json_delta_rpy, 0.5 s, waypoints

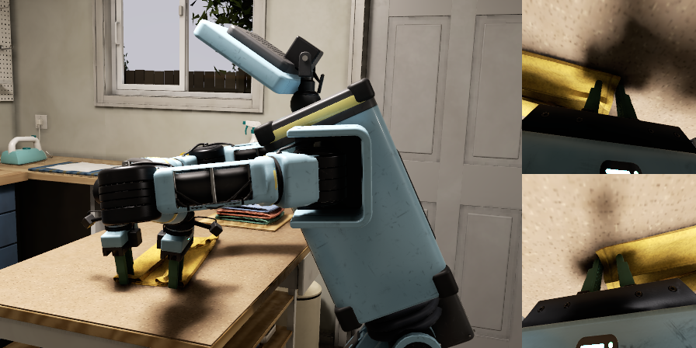R 511 73 855, -9 -10 -99, 4 -99 10, 26. L 392 72 855, 9 -10 -99, -4 99 -10, 25. Base. Camera 8 1218 1291, 16 -98 -15, -99 -17 3

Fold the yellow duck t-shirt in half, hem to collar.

{"right": {"position": {"x": 0.2, "y": -7.5, "z": -1.7}, "rotation": {"roll": -0.2, "pitch": 0.3, "yaw": -0.1}, "grip": 0.16}, "left": {"position": {"x": 1.1, "y": -6.3, "z": -2.0}, "rotation": {"roll": 0.0, "pitch": -0.2, "yaw": -0.4}, "grip": 0.16}, "base": {"forward": 0.3, "left": -0.3, "turn_left": 0.0}}
